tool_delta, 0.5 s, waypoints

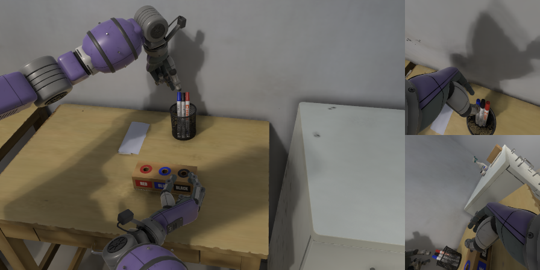R -50 587 553, -2 0 100, 100 5 2, 25, tips 15 27 124, 24 67 126, 6 66 125, -10 40 67. L -86 536 886, 44 87 -20, 51 -43 -74, 14, tips 15 -26 124, 15 -67 126, 7 -43 74, -10 -40 66. Base. Camera 1428, 0 63 77, 100 0 0

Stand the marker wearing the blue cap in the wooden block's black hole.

R500500500500500500501t500500500i500500500m500500500r500499500 L498499524501499497489t500492500i501509500m500500500r500500500 B500500500
